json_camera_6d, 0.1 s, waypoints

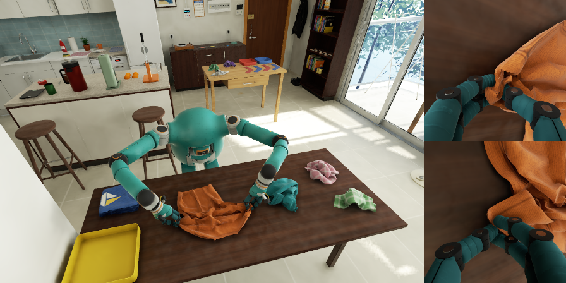R -179 399 1061, 44 68 58, 89 -42 -18, 0, tips 0 -5 146, 12 6 148, -12 1 145. L 190 334 1111, -30 83 46, -87 -4 -49, 0, tips 0 10 146, 12 -6 147, -12 -4 146. Base. Camera 959, -5 -82 -58
{"right": {"position": [-0.179, 0.399, 1.061], "rotation": [-0.124, -0.597, 0.792, 0.887, -0.425, -0.181], "gripper": 0.000, "thumb": [0.000, -0.005, 0.146], "index": [0.012, 0.006, 0.148], "middle": [-0.012, 0.001, 0.145]}, "left": {"position": [0.190, 0.334, 1.111], "rotation": [0.391, 0.551, -0.737, -0.870, -0.042, -0.492], "gripper": 0.000, "thumb": [0.000, 0.010, 0.146], "index": [0.012, -0.006, 0.147], "middle": [-0.012, -0.004, 0.146]}, "base": [0.000, 0.000, 0.000]}

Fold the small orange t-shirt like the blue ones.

{"right": {"position": [-0.192, 0.402, 1.060], "rotation": [-0.125, -0.602, 0.788, 0.880, -0.435, -0.192], "gripper": 0.001, "thumb": [0.000, 0.006, 0.140], "index": [0.012, -0.005, 0.142], "middle": [-0.012, -0.005, 0.143]}, "left": {"position": [0.199, 0.332, 1.118], "rotation": [0.390, 0.564, -0.728, -0.862, -0.055, -0.504], "gripper": 0.000, "thumb": [0.000, -0.002, 0.140], "index": [0.012, 0.004, 0.143], "middle": [-0.012, 0.004, 0.143]}, "base": [0.000, 0.000, 0.000]}
